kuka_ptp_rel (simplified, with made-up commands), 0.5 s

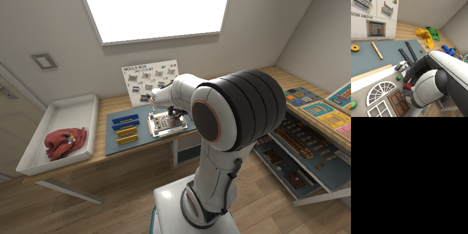R joints -7 2 127 -67 55 88, 547 -64 64, 3 -3 -100, 50 -87 4, 20, tips 21 46 176, 34 87 178, 8 88 178, -14 57 90, -31 56 82. Torso joints 403. Base. Camera 16 130 669, 64 -23 -74, -34 -94 0

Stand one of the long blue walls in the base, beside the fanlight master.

PTP_REL {A1 -0.97, A2 -3.05, A3 -2.59, A4 2.58, A5 3.97, A6 -7.43}
GRIP(20.8)
SET_ring({ring_x 0.0, ring_y 0.0, ring_z 2.7})
SET_little({little_x 0.7, little_y -1.3, little_z 0.7})
